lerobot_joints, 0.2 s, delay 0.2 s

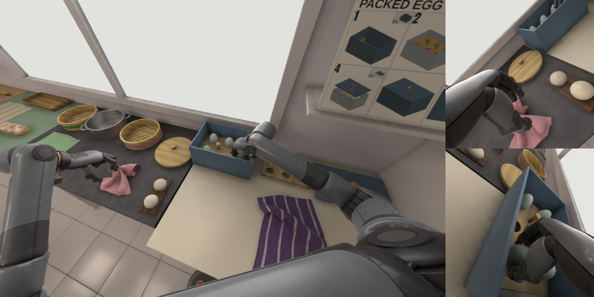R joints 21 47 -33 108 46 -65 -4, 568 -202 879, 1 -17 -99, 72 69 -11, 42, tips 17 15 123, 26 74 125, 6 73 124, -13 42 57. L joints 10 35 12 107 59 -89 -31, 538 368 956, -1 0 -100, -76 64 0, 44, tips 16 -16 124, 26 -77 125, 6 -77 124, -13 -40 67. Torso joints 703. Base. Camera 128 -16 1457, 66 -14 -74, -20 -98 0
{"right_j1.pos": 20.6, "right_j2.pos": 47.0, "right_j3.pos": -32.6, "right_j4.pos": 107.8, "right_j5.pos": 46.1, "right_j6.pos": -65.0, "right_j7.pos": -4.4, "right_grip.pos": 44, "right_thumb_x.pos": 16.7, "right_thumb_y.pos": 14.8, "right_thumb_z.pos": 123.5, "right_index_x.pos": 26.0, "right_index_y.pos": 73.6, "right_index_z.pos": 124.7, "right_middle_x.pos": 5.6, "right_middle_y.pos": 72.7, "right_middle_z.pos": 124.5, "right_ring_x.pos": -13.5, "right_ring_y.pos": 42.2, "right_ring_z.pos": 57.1, "left_j1.pos": 9.6, "left_j2.pos": 34.9, "left_j3.pos": 12.1, "left_j4.pos": 106.9, "left_j5.pos": 58.5, "left_j6.pos": -89.1, "left_j7.pos": -31.3, "left_grip.pos": 46, "left_thumb_x.pos": 16.5, "left_thumb_y.pos": -16.4, "left_thumb_z.pos": 123.5, "left_index_x.pos": 26.3, "left_index_y.pos": -76.7, "left_index_z.pos": 124.7, "left_middle_x.pos": 5.6, "left_middle_y.pos": -76.8, "left_middle_z.pos": 124.5, "left_ring_x.pos": -13.1, "left_ring_y.pos": -40.3, "left_ring_z.pos": 66.5, "t1.pos": 703.1, "forward.pos": 0.0, "left.pos": 0.0, "turn_left.pos": 0.0}

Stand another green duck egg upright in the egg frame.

{"right_j1.pos": 19.9, "right_j2.pos": 46.0, "right_j3.pos": -33.7, "right_j4.pos": 106.1, "right_j5.pos": 44.8, "right_j6.pos": -62.9, "right_j7.pos": -5.0, "right_grip.pos": 28, "right_thumb_x.pos": 17.8, "right_thumb_y.pos": 28.7, "right_thumb_z.pos": 121.6, "right_index_x.pos": 25.0, "right_index_y.pos": 66.1, "right_index_z.pos": 122.8, "right_middle_x.pos": 5.6, "right_middle_y.pos": 66.0, "right_middle_z.pos": 122.4, "right_ring_x.pos": -13.3, "right_ring_y.pos": 41.4, "right_ring_z.pos": 57.8, "left_j1.pos": 9.6, "left_j2.pos": 34.9, "left_j3.pos": 12.1, "left_j4.pos": 106.9, "left_j5.pos": 58.5, "left_j6.pos": -89.1, "left_j7.pos": -31.3, "left_grip.pos": 45, "left_thumb_x.pos": 16.3, "left_thumb_y.pos": -16.4, "left_thumb_z.pos": 123.7, "left_index_x.pos": 26.0, "left_index_y.pos": -76.7, "left_index_z.pos": 124.7, "left_middle_x.pos": 5.6, "left_middle_y.pos": -77.2, "left_middle_z.pos": 125.2, "left_ring_x.pos": -13.3, "left_ring_y.pos": -40.3, "left_ring_z.pos": 66.7, "t1.pos": 703.1, "forward.pos": 0.0, "left.pos": 0.0, "turn_left.pos": 0.0}
